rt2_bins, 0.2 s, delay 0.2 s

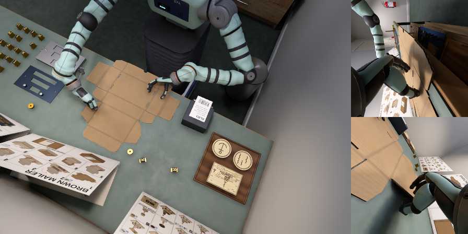R 676 -117 20, 24 19 -95, 18 96 24, 18, tips 14 18 90, 14 60 91, 5 37 63. L 453 111 9, 73 -5 -68, -2 100 -9, 57, tips 5 -6 104, 14 -75 105, 3 -75 105. Base. Camera 888 358 1022, -34 -10 -93, -47 88 8

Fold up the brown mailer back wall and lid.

0 127 133 129 128 128 128 216 127 125 128 127 126 128 128 128 128 128 129 127 128 128 128 65 128 128 128 128 128 128 128 128 128 128 128 128
